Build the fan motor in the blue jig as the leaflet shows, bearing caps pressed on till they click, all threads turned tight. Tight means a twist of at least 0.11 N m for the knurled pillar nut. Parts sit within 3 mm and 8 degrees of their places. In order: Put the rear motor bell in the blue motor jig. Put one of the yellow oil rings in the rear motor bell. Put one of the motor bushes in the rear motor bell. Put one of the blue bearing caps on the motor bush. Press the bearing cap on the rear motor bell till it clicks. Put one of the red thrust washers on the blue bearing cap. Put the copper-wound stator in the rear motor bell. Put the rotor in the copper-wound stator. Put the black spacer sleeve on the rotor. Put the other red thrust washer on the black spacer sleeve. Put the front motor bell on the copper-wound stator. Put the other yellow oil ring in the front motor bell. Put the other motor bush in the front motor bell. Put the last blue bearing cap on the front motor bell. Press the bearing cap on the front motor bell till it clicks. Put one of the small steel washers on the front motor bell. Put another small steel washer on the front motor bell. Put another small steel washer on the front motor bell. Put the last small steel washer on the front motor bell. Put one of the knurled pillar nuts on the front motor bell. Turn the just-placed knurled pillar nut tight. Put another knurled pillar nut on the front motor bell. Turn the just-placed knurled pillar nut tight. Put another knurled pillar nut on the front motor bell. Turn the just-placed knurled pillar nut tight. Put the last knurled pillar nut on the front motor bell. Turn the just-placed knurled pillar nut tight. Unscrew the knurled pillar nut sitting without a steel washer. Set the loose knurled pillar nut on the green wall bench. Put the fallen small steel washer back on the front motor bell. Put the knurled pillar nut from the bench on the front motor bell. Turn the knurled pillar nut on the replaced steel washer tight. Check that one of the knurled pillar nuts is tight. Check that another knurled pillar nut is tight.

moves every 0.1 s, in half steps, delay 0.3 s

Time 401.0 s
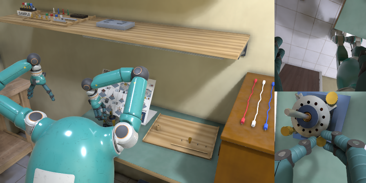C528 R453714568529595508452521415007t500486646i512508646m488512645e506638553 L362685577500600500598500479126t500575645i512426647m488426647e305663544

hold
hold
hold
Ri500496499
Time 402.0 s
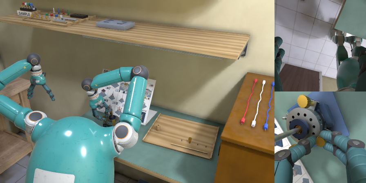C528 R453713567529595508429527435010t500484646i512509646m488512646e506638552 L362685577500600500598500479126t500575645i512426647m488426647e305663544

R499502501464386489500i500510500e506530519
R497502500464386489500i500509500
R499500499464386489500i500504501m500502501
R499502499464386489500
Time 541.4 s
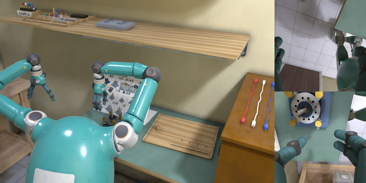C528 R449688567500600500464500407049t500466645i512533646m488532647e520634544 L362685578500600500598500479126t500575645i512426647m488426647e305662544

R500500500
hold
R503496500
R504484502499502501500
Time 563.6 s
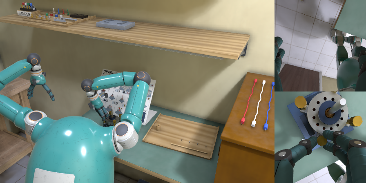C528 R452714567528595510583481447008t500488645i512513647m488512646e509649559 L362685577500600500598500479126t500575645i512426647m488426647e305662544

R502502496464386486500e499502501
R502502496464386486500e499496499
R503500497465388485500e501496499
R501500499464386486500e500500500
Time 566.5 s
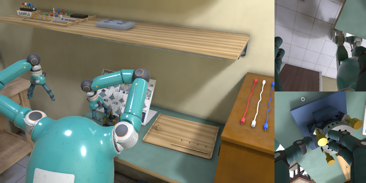C528 R452714566529595510583470546027t500477646i512521646m488522647e507640554 L362685577500600500598500479126t500575645i512426647m488426647e305662544

R501498501535614512500e484468476
R500500503535612512500
R500500503535610512500
R501500501535608512500e498492494
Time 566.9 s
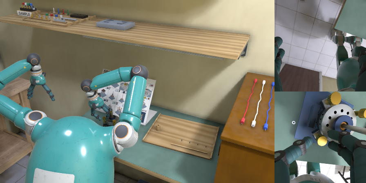C528 R452714567529595509589477460027t500477646i512521646m488522647e504633550 L362685577500600500598500479126t500575645i512426647m488426647e305662544

R503498500535608512500t500505500i500497501m500495500e501498499
R503500500533608513500t500506500i500496501m500494500e504502502
R500498500535608512500i500495500m500494500
R501500499535608512500t500506500i500494500m500494500e499496496
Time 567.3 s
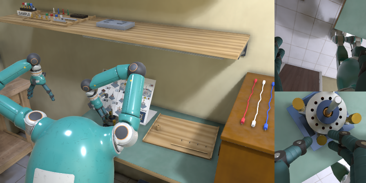C528 R452714567529595510541497409027t500477646i512521646m488522647e503630547 L362685577500600500598500479126t500575645i512426647m488426647e305662544

R501500499535610512500t500506500i500494500m500494500e503502500
R503500500533610513500t500503500i500494500m500494500e504504502
R501500499533608513500t500500499i500494499m500494499
R500500497524576509500t500505498i500497498m500497498
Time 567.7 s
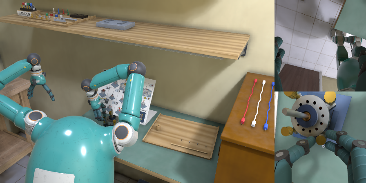C528 R453714567529595510461521410014t500484646i512515647m488514647e503630547 L362685577500600500598500479126t500575645i512426647m488426647e305662544

Rt500510497i500496498m500495498e501502501
R500500500492472497500t500512496m500494497e523542535
R499500501474420491500t500512495i500496498m500493497e530558546
R499500501465394488500t500512495i500494498
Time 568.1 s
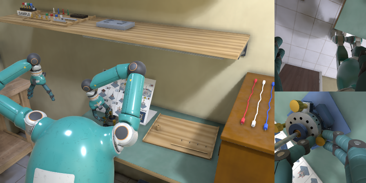C528 R453714567529595510415530457011t500484646i512511646m488512647e502629546 L362685577500600500598500479126t500575645i512426647m488426647e305662544

R497500500464386486500t500513495m500492497
R497500500465386488500i500493497
R497502500464384486500
R497502497464386486500e501520513
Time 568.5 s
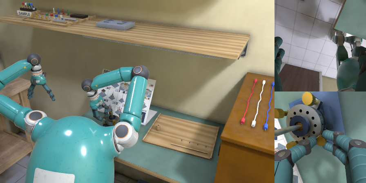C528 R453714567529595510456522413009t500486646i512511646m488511646e507639553 L362685578500600500598500479126t500575645i512426647m488426647e305662544

R497502497465390488500t500511495i500492497
R497502497465392488500e503522513
R499502496464388486500
R499502496464386486500
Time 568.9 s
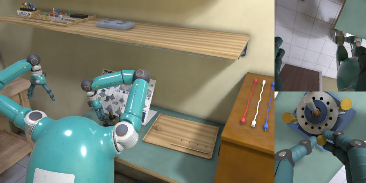C528 R452714567529595510548495412008t500487645i512513647m488511646e509645557 L362685578500600500598500479126t500575645i512426647m488426647e305662544

R500502494464386486500t500509497i500489496m500491497
R502502496464386486500e501526513
R502502496464384486500
R503502497464386486500e500500500
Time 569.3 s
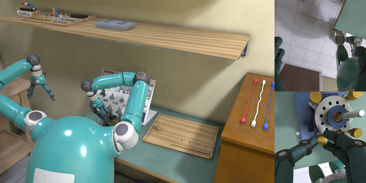C528 R452714567529595510594474481007t500489644i512514647m488512647e509651560 L362685577500600500598500479126t500575645i512426647m488426647e305662544

R503502497464386486500
R503502500465386488500e504500499
R503502500465388488500e501500499
R501500501467392487500t500508497m500490495
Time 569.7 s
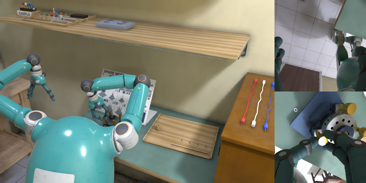C528 R452714566529595510572472564007t500489645i512513647m488512647e509654561 L362685577500600500598500479126t500575645i512426647m488426647e305662544

R500500500467392487500e499502501
R500502500465392488500e501496499
R500500500465390488500e500506503
R500500500471408488500e499496499
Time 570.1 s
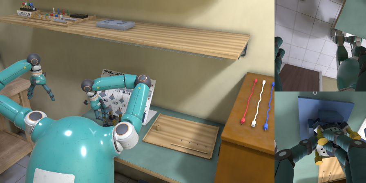C528 R453714566529595510508487599007t500488645i512512646m488511647e510654562 L362685577500600500598500479126t500575645i512426647m488426647e305662544

R499502499483450493500t500511495i500492497m500492496
hold
hold
R500500500500500500500
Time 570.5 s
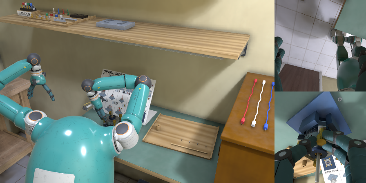C528 R453714566529595510441509580007t500486646i512511646m488510646e510654561 L362685578500600500598500479126t500575645i512426647m488426647e305662544

hold
hold
hold
Rt500511495i500494498m500494498
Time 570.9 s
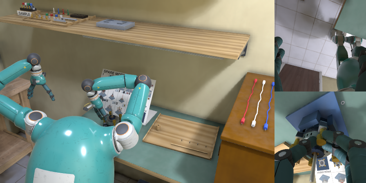C528 R453714566528595510439510579007t500486646i512511646m488510646e510654561 L362685577500600500598500479126t500575645i512426647m488426647e305662544

R499500499t500505498i500497499m500497499
R497500497503508500500t500499500i500500501m500501500e495478491
R497500497515548505500t500498500i500501500m500501500e493462483
R497502497528590510500t500497500i500503500m500502500e493458480
R499502499533610511500t500497500i500505500m500502500
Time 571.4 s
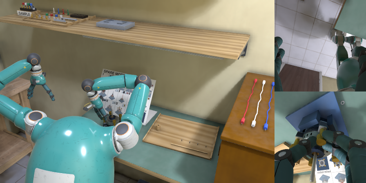C528 R453714566529595510445508583010t500485646i512512646m488512647e510652561 L362685578500600500598500479126t500575645i512426647m488426647e305662544

R499500499535612512500t500492499i500510500m500507499
R499500501536612514500t500494499m500508499
R499498501535610512500i500505500
R499500501533612513500t500499500m500503500
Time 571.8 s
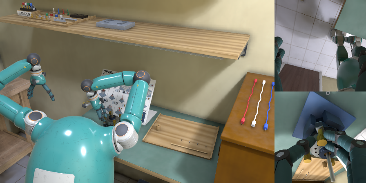C528 R452714566529595510522483596022t500479646i512518646m488518646e508645557 L362685577500600500598500479126t500575645i512426647m488426647e305662544

R499500501536612514500e491470481
R500500503536612514500
R499500501536614514500e489468478
R500500503536614514500
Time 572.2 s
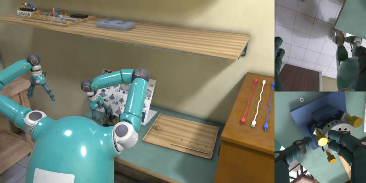C528 R452714566529595510580470552028t500477645i512521646m488522646e507640554 L362685577500600500598500479126t500575645i512426647m488426647e305662544

R500498503535614512500e484466476
R500498503535612512500
R500498500535610512500e492486488
R501500501535608512500e501500499
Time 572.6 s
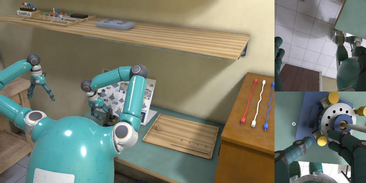C528 R452714567529595510591476466028t500477646i512521646m488522646e504633549 L362685577500600500598500479126t500575645i512426647m488426647e305662544

R501500501533608513500t500502500i500500501e504504502
R503500500533608513500t500505500i500496501m500496501e500496497
R503500500535608512500t500505500m500496500e499494496
R503498500535610512500t500505500i500495500m500495500e498494494
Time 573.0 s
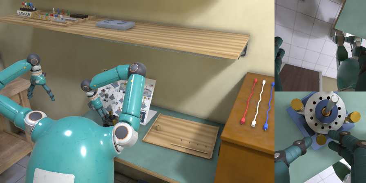C528 R452714567528595510527502404027t500478645i512522647m488522646e503631548 L362685577500600500598500479126t500575645i512426647m488426647e305662544

R501500499533608513500t500505500i500494500m500495500e501500499
R501500499533610513500t500505500i500494500m500495500
R501500499535612512500t500501500i500494500m500495500
R500498497526588509500t500499500i500494500m500495500e488484487
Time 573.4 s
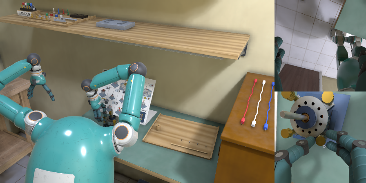C528 R453714567529595510448524418015t500484646i512515647m488516647e504630547 L362685577500600500598500479126t500575645i512426647m488426647e305662544

R499498499512542505500t500504499i500498499m500498499
R499500501494486500500t500509497i500497498m500497498e521536530
R499502501478430493500t500511496i500497498m500496498e540578561
R500502503468396488500
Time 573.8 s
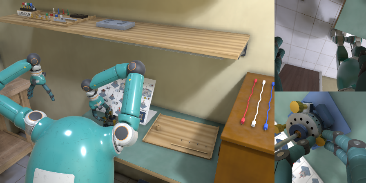C528 R453714566529595510415530457012t500483646i512511647m488513647e502627544 L362685577500600500598500479126t500575645i512426647m488426647e305662544

R499500501465386488500t500512495i500496498m500496498
R497500500465386488500i500494497m500495498
R496502498465390488500t500511495i500493497m500494498e502526517
R496502498467390487500
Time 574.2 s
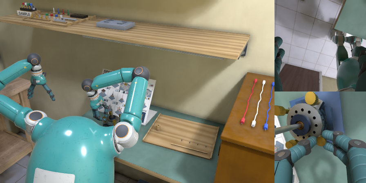C528 R453714567528595510472518406009t500486645i512511646m488512646e508640554 L362685577500600500598500479126t500575645i512426647m488426647e305662544

R496502498465388485500
R497502497464386486500t500510496e500528516
R496502496462384488500
R498500494464384486500
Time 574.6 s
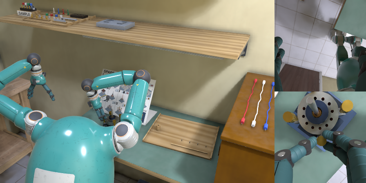C528 R452714567529595510552493415008t500488644i512512647m488512646e509646558 L362685578500600500598500479126t500575645i512426647m488426647e305662544

R499502496464384486500t500508497i500490496
R500502494464386486500e501526513
R502502496464386486500e500500500
R502502496464386486500
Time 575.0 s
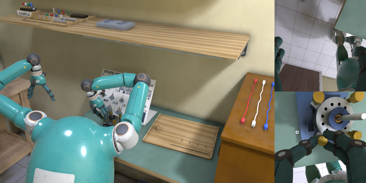C528 R452714567528595510594475477007t500489644i512513647m488513646e509653561 L362685578500600500598500479126t500575645i512426647m488426647e305662544

R503500497464386486500e501498499
R503500497464388486500e501498499
R501500499467390487500e500506503
R501502499465388488500e500500500
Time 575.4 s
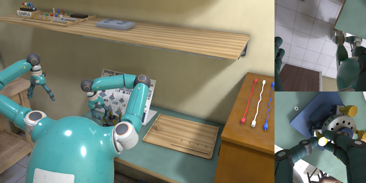C528 R452714566528595510567473569008t500488644i512512647m488513646e509654561 L362685577500600500598500479126t500575645i512426647m488426647e305662544

R501500499464386486500
R501500501464388486500e500500500
R501502501465390488500e500496497
R500500500469404490500
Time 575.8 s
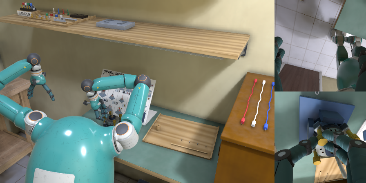C528 R453714566529595510490493599008t500488645i512512646m488513646e510654562 L362685577500600500598500479126t500575645i512426647m488426647e305662544

R500500500483444493500i500493498
hold
R499500499499498499500
hold
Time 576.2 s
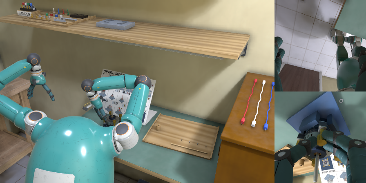C528 R453714566529595510439510579008t500487645i512511646m488512646e510655562 L362685578500600500598500479126t500575645i512426647m488426647e305662544

Rt500507498i500496499m500496499
Rt500502500i500499500m500499500e499490496
R499500499504514502500t500499500i500501500m500501500e499472487
R499502499517558507500t500498500i500503500m500502500e498462483
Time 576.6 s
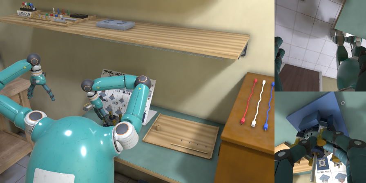C528 R453714566529595510439510579008t500486645i512511646m488512646e510655562 L362685578500600500598500479126t500575645i512426647m488426647e305662544

R499502499531596510500t500497499i500504500m500503500
R500500500535612512500t500495499i500507500m500505499e494468484
R500500500536614514500t500494500i500508501m500507500
R499500501536612514500t500495500
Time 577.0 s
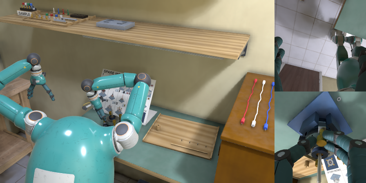C528 R453714566529595510483495598015t500484645i512514646m488516646e509649559 L362685577500600500598500479126t500575645i512426647m488426647e305662544

R499500501535610512500m500503500
R499500501535612512500m500501500
R499500501535612512500
R499500501536612514500e490470480
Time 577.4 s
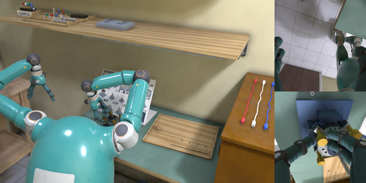C528 R452714566529595510554475580026t500478645i512521647m488522646e508643556 L362685577500600500598500479126t500575645i512426647m488426647e305662544

R499498501536614514500
R500498503536614514500e487466477
R500498503536614514500
R500500503535612512500
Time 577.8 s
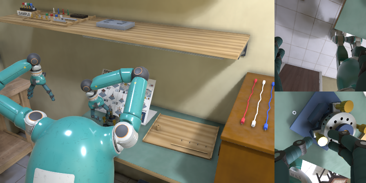C528 R452714566529595510595471506027t500478645i512521647m488522646e506637552 L362685577500600500598500479126t500575645i512426647m488426647e305662544

R501500501533608513500
R501500501533608513500e498490491
R503500500535610512500t500503500i500496500m500498500e499494496
R501500501533608511500t500504500i500495500m500496500e497496497
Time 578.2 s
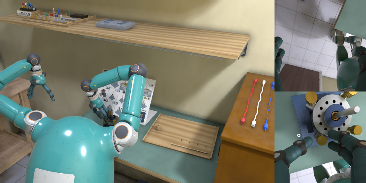C528 R452714567528595510559491420027t500478645i512521647m488522646e503631548 L362685577500600500598500479126t500575645i512426647m488426647e305662544

R500498500532606512500t500504500i500494500e498494494
R501498499533608513500t500504500i500494500m500496500e501500499
R501498499535610512500t500504500i500494499m500496500e502496496
R503502500535608512500t500504500i500494499m500496500e500500500
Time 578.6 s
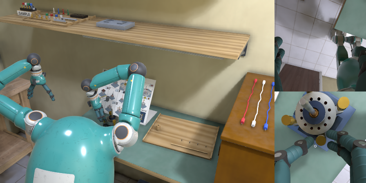C528 R452714567529595510483515403019t500482645i512516647m488518646e503630547 L362685577500600500598500479126t500575645i512426647m488426647e305662544

R501500499535608512500t500499500i500495500m500496500
R501500499525582510500t500499500i500501500m500496500
Rm500496500e501502501
R499502501493478498500t500504499i500498499m500499499e522542534
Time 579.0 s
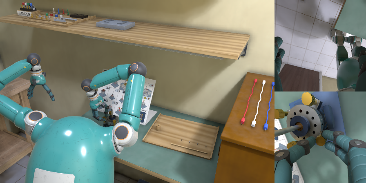C528 R453713566529595510419530449012t500483646i512510647m488514646e503629546 L362685577500600500598500479126t500575645i512426647m488426647e305662544

R500502503476426491500t500508497i500494498m500497498e528562547
R500500503468396488500
R499500501465388488500m500497499
R497500500464386486500t500507498i500493498m500495499
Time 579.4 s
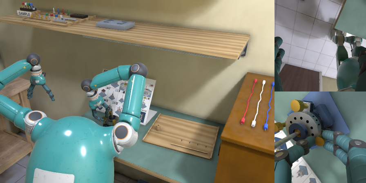C528 R453714567529595510430528435011t500484645i512511646m488512646e506635551 L362685577500600500598500479126t500575645i512426647m488426647e305662544

R497500500464386486500t500508497i500492497m500495498
R497500500464386486500t500507498i500493498m500496499e499516511
R496500498465388488500i500492497
R496500498467390487500
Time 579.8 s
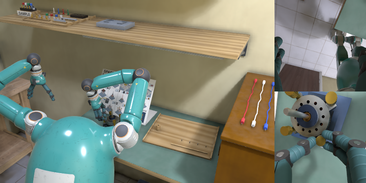C528 R453714567529595510517505402008t500486645i512511647m488512645e508643556 L362685578500600500598500479126t500575645i512426647m488426647e305662544

R497502497465388488500t500505498e500528516
R497502497465388488500t500506498i500490496
R499502496464386486500t500507498i500489495m500495498
R499502496464386486500i500488495m500494498
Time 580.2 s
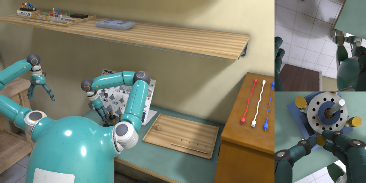C528 R452714567529595510583481448008t500487644i512511647m488512646e509648559 L362685578500600500598500479126t500575645i512426647m488426647e305662544

R499502496464386486500e499516508
R500502494464386486500e499496499
R502502496464386486500m500493497
R502502496464386486500e501504501
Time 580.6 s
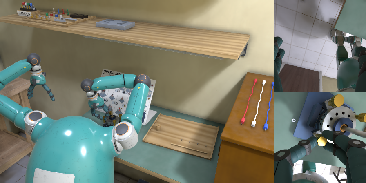C528 R452714567528595510593470523008t500487644i512511647m488512646e509654561 L362685578500600500598500479126t500575645i512426647m488426647e305662544

R503500497464390486500e500500500
R501500499465392488500e500508503
R501502499465390488500e500502500
R501502499467392487500e499502501
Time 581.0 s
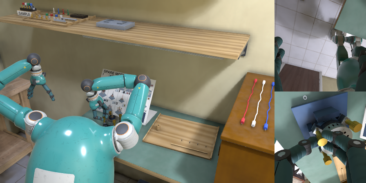C528 R452713566529595510540479589008t500487645i512510646m488512646e510654561 L362685578500600500598500479126t500575645i512426647m488426647e305662544

R503500497467390487500t500509497m500492497e501504501
R501500499469404490500e503496497
R501502499481446493500
R501502499495482497500
